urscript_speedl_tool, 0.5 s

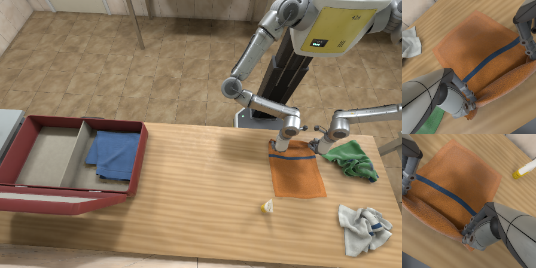R 457 1065 489, 4 83 55, -7 55 -83, 0, tips 17 42 135, 25 55 136, 9 56 135, -11 51 131. L 653 1065 476, 4 84 54, 6 -54 84, 0, tips 17 -42 134, 25 -55 136, 2 -52 134, -11 -48 130. Base. Camera 1117, 1 89 45, 100 -1 0

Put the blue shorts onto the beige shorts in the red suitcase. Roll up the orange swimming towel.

speedl(in_tool([0.001, 0.039, -0.010, 0.37, 0.00, 0.00]), a=5) # right
rq_move(255) # right
set_thumb([0.000, 0.000, 0.000]) # right
set_index([0.000, 0.000, 0.000]) # right
set_middle([0.000, 0.000, 0.000]) # right
set_ring([0.000, 0.000, 0.000]) # right
speedl(in_tool([-0.001, -0.041, -0.011, -0.39, -0.02, 0.01]), a=5) # left
rq_move(255) # left
set_thumb([0.000, 0.000, 0.000]) # left
set_index([0.000, 0.000, 0.000]) # left
set_middle([0.000, 0.000, 0.000]) # left
set_ring([0.000, 0.000, 0.000]) # left
set_base([0.000, 0.000, 0.000])
